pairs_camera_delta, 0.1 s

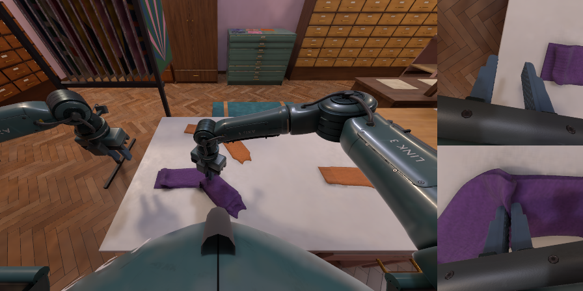R -34 113 545, -1 71 71, 86 37 -36, 5. L -323 37 490, 1 57 82, 100 0 -1, 30. Base. Head 0 45. Camera 1297, 0 -71 -71

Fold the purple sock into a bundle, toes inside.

R: position x=+4 y=-30 z=-32 rotation rx=+0.0 ry=-0.4 rz=-0.3 grip=-5 | L: position x=+0 y=+0 z=+0 | base forward=+0 left=+0 turn_left=+0.0
